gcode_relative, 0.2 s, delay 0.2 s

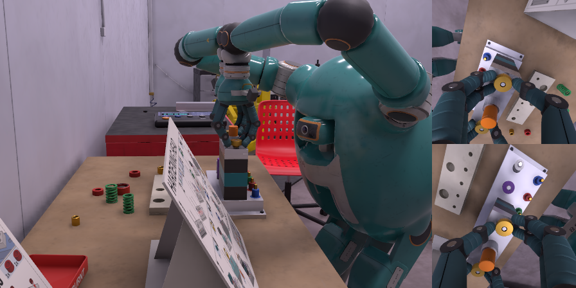R 363 -67 186, -1 0 -100, -98 -19 1, 24, tips 0 -22 145, 12 19 146, -12 20 146. L 401 38 184, -1 0 -100, 100 -1 -1, 23, tips 0 21 144, 12 -20 146, -12 -20 146. Base. Camera 876 960 414, -41 -89 -22, -91 41 1

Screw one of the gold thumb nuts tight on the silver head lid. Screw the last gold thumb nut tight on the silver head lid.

T1 G91 G1 X0.1 Y0.5 Z0.3 A0.0 B0.0 C5.9 S3.4
T1 M100 (thumb) 0.0 10.9 -4.8
T1 M100 (index) 0.0 -8.2 -3.2
T1 M100 (middle) 0.0 -8.0 -3.7
T2 G91 G1 X0.0 Y0.0 Z0.0 A0.1 B0.0 C6.0 S3.1
T2 M100 (thumb) 0.0 -10.2 -4.9
T2 M100 (index) 0.0 8.8 -3.6
T2 M100 (middle) 0.0 8.0 -2.6
